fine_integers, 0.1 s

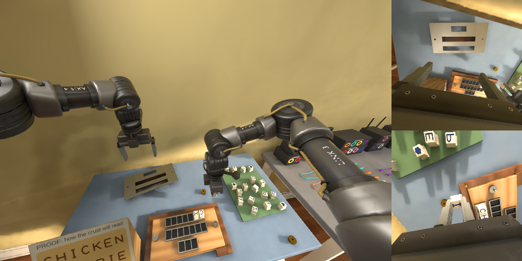R 473 -165 99, 3 -4 -100, -99 11 -3, 21. L 597 138 264, 0 0 -100, 0 -100 0, 110. Base. Camera 138 -17 660, 83 -16 -54, -19 -98 0
47341,-16520,9902,20945,-23352,761,2073,59723,13844,26383,-31410,4,12,11000,0,0,0

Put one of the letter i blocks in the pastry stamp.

44388,-10339,9897,21572,-22690,837,0,59720,13888,26341,-31416,4,11,11000,0,0,5
